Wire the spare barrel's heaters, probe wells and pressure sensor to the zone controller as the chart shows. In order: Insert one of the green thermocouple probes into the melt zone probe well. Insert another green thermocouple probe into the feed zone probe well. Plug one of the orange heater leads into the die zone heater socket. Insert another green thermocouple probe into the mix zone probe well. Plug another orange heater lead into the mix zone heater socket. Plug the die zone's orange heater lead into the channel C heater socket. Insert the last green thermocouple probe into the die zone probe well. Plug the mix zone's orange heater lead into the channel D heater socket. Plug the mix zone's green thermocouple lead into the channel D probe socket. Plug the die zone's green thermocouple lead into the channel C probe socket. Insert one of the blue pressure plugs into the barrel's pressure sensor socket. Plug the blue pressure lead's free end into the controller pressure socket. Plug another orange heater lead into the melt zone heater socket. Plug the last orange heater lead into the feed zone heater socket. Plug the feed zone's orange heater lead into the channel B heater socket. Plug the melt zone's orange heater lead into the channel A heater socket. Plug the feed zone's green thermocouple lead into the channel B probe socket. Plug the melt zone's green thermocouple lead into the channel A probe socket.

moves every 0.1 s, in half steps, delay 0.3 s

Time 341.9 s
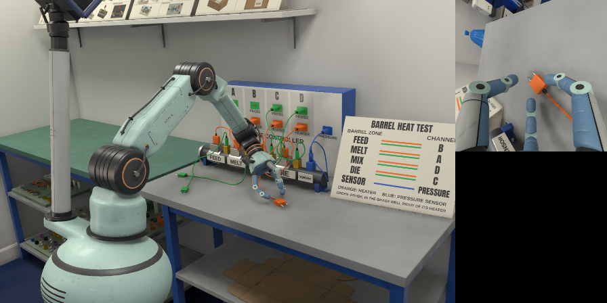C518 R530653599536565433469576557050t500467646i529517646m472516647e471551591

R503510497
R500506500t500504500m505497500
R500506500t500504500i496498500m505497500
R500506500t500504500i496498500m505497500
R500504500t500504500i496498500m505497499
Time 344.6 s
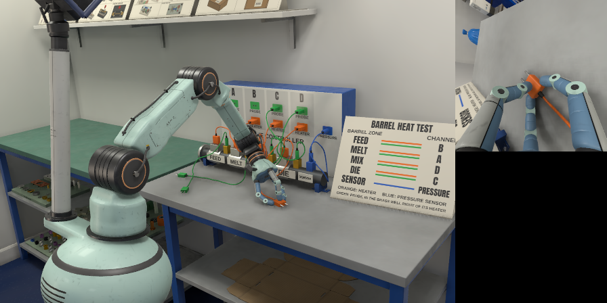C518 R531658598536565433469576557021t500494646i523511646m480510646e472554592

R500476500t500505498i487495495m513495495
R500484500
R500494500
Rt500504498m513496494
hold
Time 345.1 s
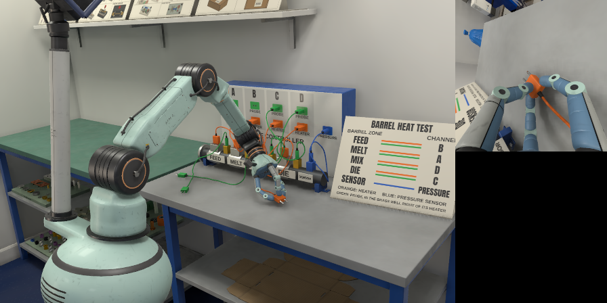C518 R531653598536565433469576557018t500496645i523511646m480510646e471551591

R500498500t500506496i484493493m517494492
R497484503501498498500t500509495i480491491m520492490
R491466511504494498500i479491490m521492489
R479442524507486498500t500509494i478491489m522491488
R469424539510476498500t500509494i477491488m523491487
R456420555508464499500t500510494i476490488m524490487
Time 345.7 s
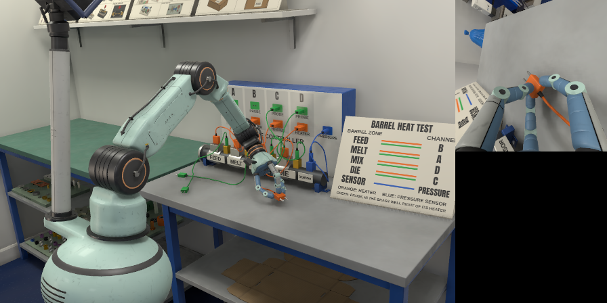C518 R531650599537565434469576557017t500497644i522511646m481510646e469547589

R449428566506454502500i475490487m525490486
R445438574505448504500t500510494i474489486m526490485
R442444580505444504500t500511493i473489485m527489484
R441452584503442503500t500512493i472488484m528489483
R443458585502440501500t500512492i471488483m529489482
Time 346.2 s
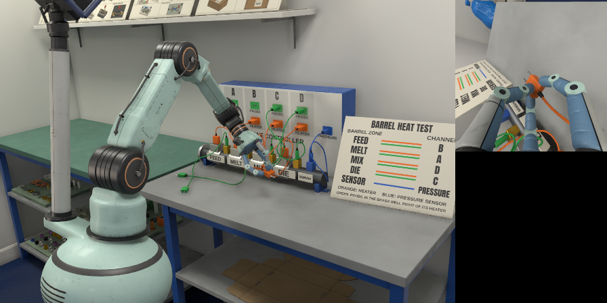C518 R521631613555569454451572550016t500498644i522510645m481509646e454530582

R443462588502438501500t500513492i470488482m530488481
R443464591500438500500i469487481m531487480
R445468592498440499500t500513491i468487480m532487479
R449474593498442496500t500514491m532487478
R451476598500442494500i467486478m533486477
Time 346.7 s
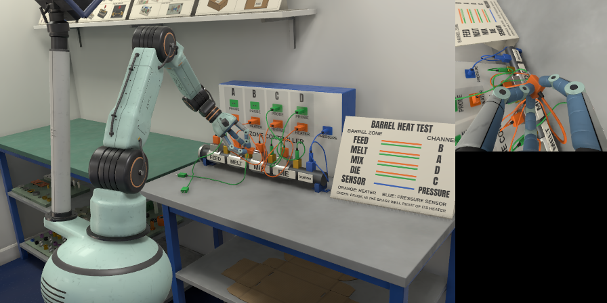C518 R506619638570571491431570517015t500498643i522510645m481510646e442521576

R454480600498444493500
R457482603499448492500
R461486604501450490500
R466490605501454490500
R470494609500458487500i466487478m534487477
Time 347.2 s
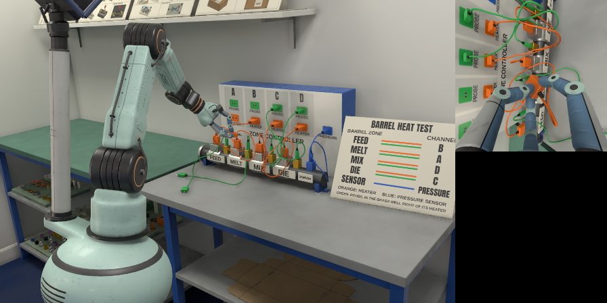C518 R492612665568568526436573478015t500498643i522510645m481509646e438521578

R480500612503464487500
R489504612505468488500
R503510605506478490500t500513492
R512514594509486492500
R522518576510494495500
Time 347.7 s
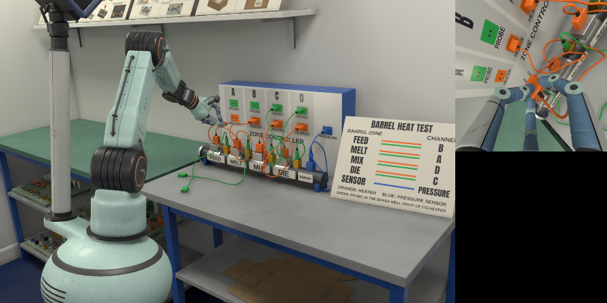C518 R484610692561562550454578458015t500499643i522510645m481510646e437527586

R526518559510500498500
R523516541508502497500t500512493i465487477m535487476
R518512526507502498500
R511506512
hold
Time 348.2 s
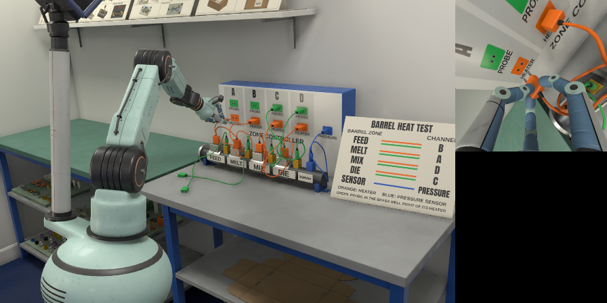C518 R486613715558555560464583458015t500498643i522510645m481510646e439541599

R503500500
hold
Rt500511493i465488477m535487475
hold
hold
R504498501502502501500
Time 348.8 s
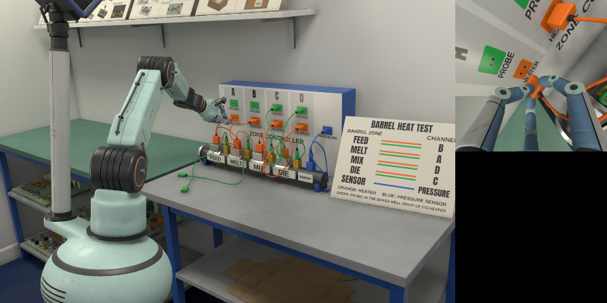C518 R489615719559553561465585460015t500498644i522510645m482510646e440545602

R507498504t500510494
R511498509503500503500
R514498512506500502500
R514498512
R509500511
R508500509
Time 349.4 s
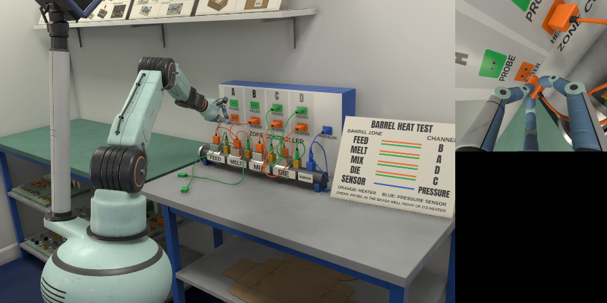C518 R491614720559552562463585463015t500498644i522510645m482510645e441546603

R506500505t500509495i464488477
R505498504
hold
hold
R502502501t501508495i465489477m535488475
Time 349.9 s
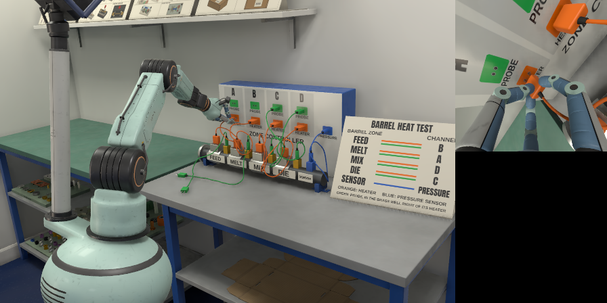C518 R493614722559552562463585463015t500498644i522510645m482510645e442548604

hold
R508502506i464489477
R511502512t501508496m535488476
R515504516
R518504518t501507496
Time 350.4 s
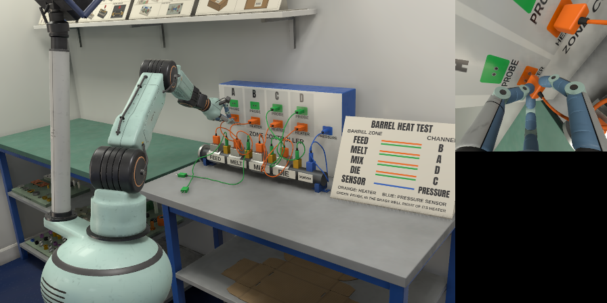C518 R493614723559552562463585463015t500498643i522510645m482510645e442549604

R517502517i464489477
R518504518
Rt501506497
Rt500517487i470484482m530482479
R508504506
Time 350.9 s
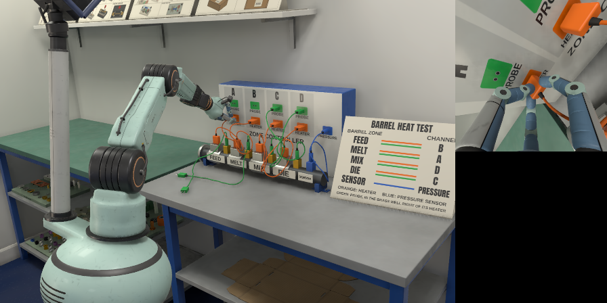C518 R495614725559552562463585463015t500499643i522511645m482511645e443552606

R504504501
hold
R504502501
hold
hold
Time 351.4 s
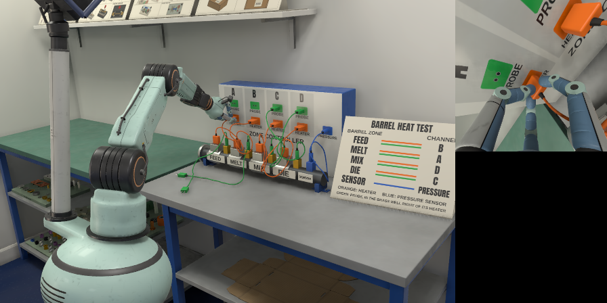C518 R495614725559552562463585463015t500500642i522510645m482510645e443552606

R503502500
R501502498
hold
R503502500t500512492i476489488m524488486
Rt500504497i491496497m509496496
Rt500499500i501501500m499500500
Rt500497500i502502500m498501500
